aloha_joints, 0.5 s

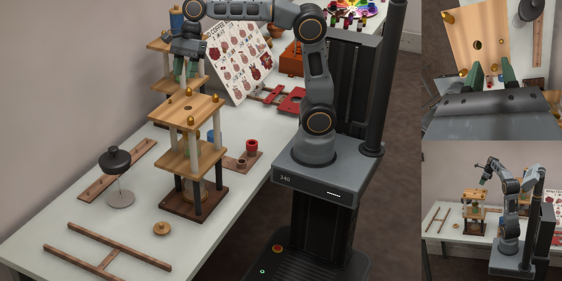R joints 63 3 86 23 81 114, 316 -342 1272, 43 2 -90, 2 -100 -2, 36. Torso joints 524. Base. Camera 1491 477 2006, -70 -44 -57, -51 86 -3
[1.102, 0.050, 1.501, 0.410, 1.413, 1.996, 0.38, 0.524, 0.000, 0.000, 0.000]

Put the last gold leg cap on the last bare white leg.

[0.984, 0.128, 1.435, 0.074, 1.550, 2.138, 0.38, 0.524, 0.000, 0.000, 0.000]
